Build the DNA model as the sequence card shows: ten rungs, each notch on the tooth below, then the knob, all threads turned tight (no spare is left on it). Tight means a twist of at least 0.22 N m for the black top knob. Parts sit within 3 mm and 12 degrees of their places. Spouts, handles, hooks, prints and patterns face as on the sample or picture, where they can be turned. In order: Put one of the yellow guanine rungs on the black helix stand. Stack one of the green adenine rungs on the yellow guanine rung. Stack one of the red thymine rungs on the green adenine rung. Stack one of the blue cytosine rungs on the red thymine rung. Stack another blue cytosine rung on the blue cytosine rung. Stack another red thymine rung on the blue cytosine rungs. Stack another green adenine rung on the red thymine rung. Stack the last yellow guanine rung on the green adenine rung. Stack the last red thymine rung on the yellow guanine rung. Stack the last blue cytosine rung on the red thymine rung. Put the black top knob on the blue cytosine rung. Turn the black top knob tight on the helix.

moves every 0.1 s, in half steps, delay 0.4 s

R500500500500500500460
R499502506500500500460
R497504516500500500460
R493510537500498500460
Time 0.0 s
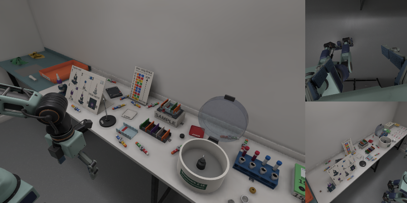C537 R432642334500600500591500459138e350544316

R487518559502496498460
R480524578504492499460
R474526591507486497462
R470528598509482497500
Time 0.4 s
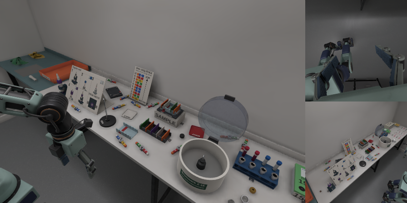C537 R431644339501600500591500460092e350544317

R468530598511480498500
R468530598511480498500
R466530600511478498500
R464530599513478498500
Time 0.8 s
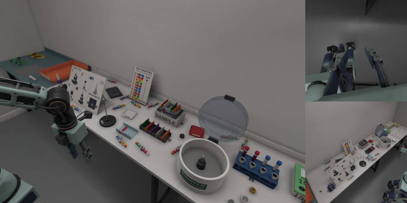C537 R425650359502600505595500470047e352544319

R462530599513478498500
R461528595513478498500
R460528597512478500500
R461528595512478500500
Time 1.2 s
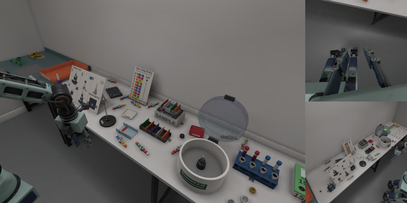C537 R418656378502599512599500483047e354543325

R458530598514478501500
R456528596514478501500
R457528594512478500500
R457526594512478502500
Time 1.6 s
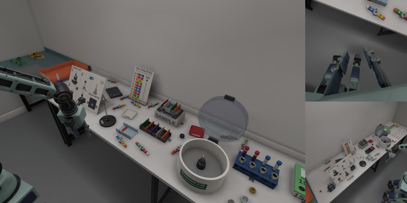C537 R409662399500598519600500500047e357544334

R455526593512478502500
R454526595512478502500
R452528595512478502500
R454528595513478504500
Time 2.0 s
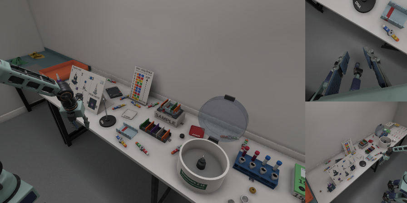C537 R400668420496596527599500516047e360546347

R455526593513478504500
R453524593511478504500
R450526595511478504500
R451526593511478506500e515540562
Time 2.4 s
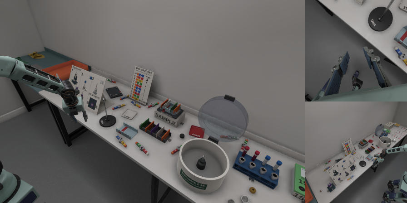C537 R389675441489594533595500532047e364551360

R450526595511478506500
R450526595511478506500
R450526595511478506500
R453526593511478506500
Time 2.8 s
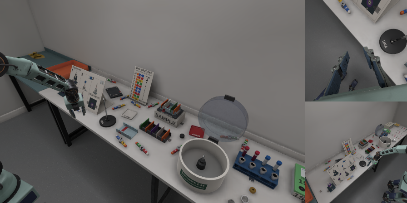C537 R378680460480591537588500548047e367559374

R451528593511478506500
R451530593511480508500
R451530593511480508500
R455534592509482508500
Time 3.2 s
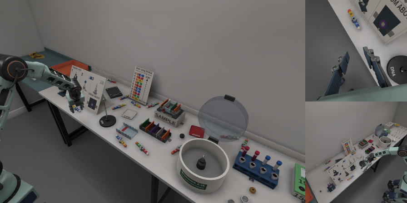C537 R367686481469587538579501562047e370571387

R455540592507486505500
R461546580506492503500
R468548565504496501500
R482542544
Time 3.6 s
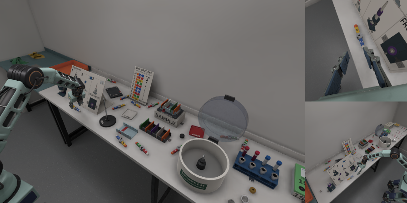C537 R356693500459583538568501573047e372588401

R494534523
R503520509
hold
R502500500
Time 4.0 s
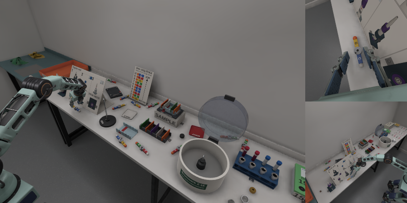C537 R348704515456582537565501576047e369607410

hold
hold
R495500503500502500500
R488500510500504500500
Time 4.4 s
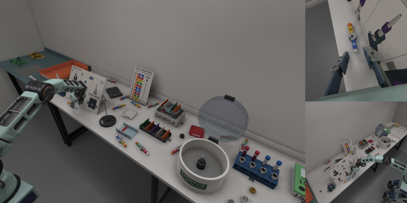C537 R348705515456581538565500576047e369609411

R474498520500510500500
R460496529500514500500
R449494536500518500500
R448496539500520500500e441512510
R455500535500518500500e446516509
